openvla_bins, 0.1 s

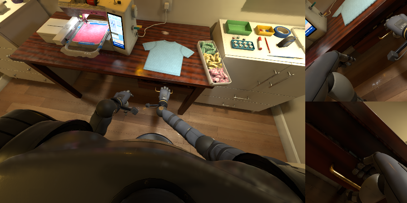R 80 -70 849, 10 -16 98, 15 -97 -17, 36, tips 15 21 124, 21 72 125, 4 72 125, -12 73 122, -28 75 109. L -141 16 619, 0 41 91, -19 90 -40, 96, tips 15 12 123, 21 -106 124, 4 -106 125, -13 -107 122, -28 -104 102. Base. Camera 802, 0 -42 -91

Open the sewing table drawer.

128 127 133 128 128 128 95 128 128 128 128 128 128 128 128 128 128 128 128 128 128 128 128 128 128 128 128 128 255 128 128 128 128 128 128 128 128 128 128 128 128 128 128 128 128 128 128
